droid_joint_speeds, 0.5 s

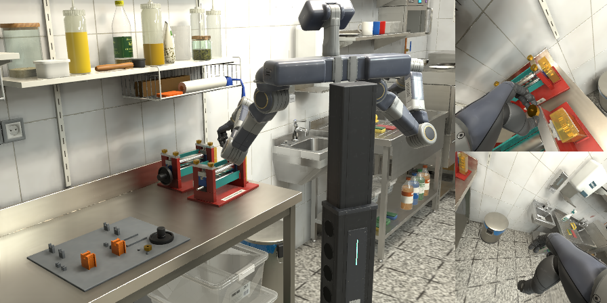R joints 99 52 -31 115 73 -115 -14, 282 -463 361, 0 0 -100, 100 1 0, 70, tips 15 4 124, 24 89 126, 6 89 125, -10 41 65, -22 39 59. L joints 21 42 -46 86 -2 -95 55, 586 203 203, 2 2 -100, -83 -56 -3, 17, tips 15 -30 124, 25 -63 125, 6 -63 125, -10 -43 56, -22 -42 51. Torso joints 786. Base. Camera -1493 930 768, 91 -32 -26, -34 -94 -3

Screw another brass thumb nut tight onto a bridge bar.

[0.00, 0.00, 0.00, 0.00, 0.00, 0.00, 0.00, 0.27, 0.000, 0.000, 0.000, 0.000, 0.000, 0.000, 0.000, 0.000, 0.000, 0.000, 0.000, 0.000, 0.000, 0.000, 0.000, 0.00, 0.00, 0.00, 0.01, 0.00, -0.01, 0.00, 0.98, 0.002, 0.000, 0.000, 0.000, 0.000, 0.000, 0.000, 0.000, 0.000, 0.000, 0.000, 0.000, 0.000, 0.000, 0.000, 0.000, 0.000, 0.000, 0.000]
